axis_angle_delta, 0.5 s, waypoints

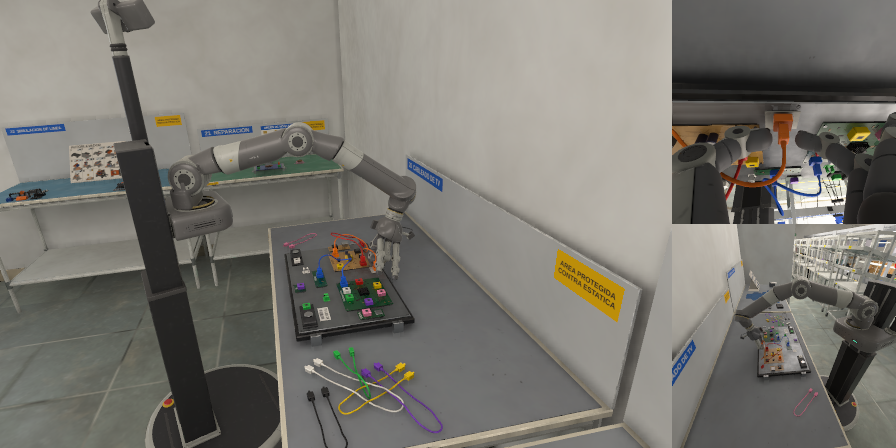R 574 -333 64, -43 3 -90, -29 -95 10, 25, tips 0 -26 158, 30 123 159, 0 23 160, -30 124 158. Base. Camera -149 -1444 739, 43 83 -36, 87 -48 -6

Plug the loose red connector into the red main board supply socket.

position: 4.5 0.1 5.4; rotation: -0.23 -0.95 0.21 4.8; gripper: 2.5; thumb: 0.0 0.0 0.0; index: 0.0 0.3 -0.3; middle: 0.0 0.0 0.0; ring: 0.0 0.0 0.0
base: 0.0 0.0 0.0
